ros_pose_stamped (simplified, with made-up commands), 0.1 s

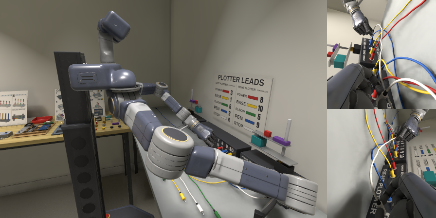R 533 -481 46, 63 8 -77, -1 100 9, 2, tips 19 34 107, 18 57 108, 7 46 62, -10 44 55, -22 43 50. L 532 -121 46, 59 -16 -79, 3 98 -18, 2, tips 18 -35 106, 19 -57 108, 7 -46 62, -10 -43 55, -22 -42 50. Base. Camera 41 -814 486, 29 92 -27, 95 -30 -1
right_pose: {position: {x: 0.5328, y: -0.4810, z: 0.0456}, orientation: {x: 0.012, y: 0.941, z: 0.046, w: 0.335}}
right_gripper: {position: 0.0017}
right_thumb: {thumb_x: 0.0185, thumb_y: 0.0345, thumb_z: 0.1069}
right_index: {index_x: 0.0185, index_y: 0.0566, index_z: 0.1080}
right_middle: {middle_x: 0.0066, middle_y: 0.0458, middle_z: 0.0618}
right_ring: {ring_x: -0.0100, ring_y: 0.0439, ring_z: 0.0550}
right_little: {little_x: -0.0222, little_y: 0.0426, little_z: 0.0501}
left_pose: {position: {x: 0.5324, y: -0.1207, z: 0.0457}, orientation: {x: -0.012, y: 0.946, z: -0.091, w: 0.312}}
left_gripper: {position: 0.0016}
left_thumb: {thumb_x: 0.0179, thumb_y: -0.0347, thumb_z: 0.1063}
left_index: {index_x: 0.0194, index_y: -0.0569, index_z: 0.1082}
left_middle: {middle_x: 0.0065, middle_y: -0.0457, middle_z: 0.0617}
left_ring: {ring_x: -0.0102, ring_y: -0.0434, ring_z: 0.0552}
left_little: {little_x: -0.0220, little_y: -0.0423, little_z: 0.0502}
base: {forward: 0.0000, left: 0.0000, turn_left: 0.000}

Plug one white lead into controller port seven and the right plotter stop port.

right_pose: {position: {x: 0.5329, y: -0.4792, z: 0.0456}, orientation: {x: 0.012, y: 0.941, z: 0.046, w: 0.335}}
right_gripper: {position: 0.0000}
right_thumb: {thumb_x: 0.0185, thumb_y: 0.0454, thumb_z: 0.1009}
right_index: {index_x: 0.0203, index_y: 0.0471, index_z: 0.1024}
right_middle: {middle_x: 0.0066, middle_y: 0.0448, middle_z: 0.0628}
right_ring: {ring_x: -0.0102, ring_y: 0.0434, ring_z: 0.0556}
right_little: {little_x: -0.0212, little_y: 0.0416, little_z: 0.0512}
left_pose: {position: {x: 0.5326, y: -0.1189, z: 0.0450}, orientation: {x: -0.012, y: 0.946, z: -0.090, w: 0.313}}
left_gripper: {position: 0.0000}
left_thumb: {thumb_x: 0.0194, thumb_y: -0.0448, thumb_z: 0.1008}
left_index: {index_x: 0.0205, index_y: -0.0479, index_z: 0.1031}
left_middle: {middle_x: 0.0065, middle_y: -0.0457, middle_z: 0.0616}
left_ring: {ring_x: -0.0104, ring_y: -0.0435, ring_z: 0.0550}
left_little: {little_x: -0.0215, little_y: -0.0423, little_z: 0.0500}
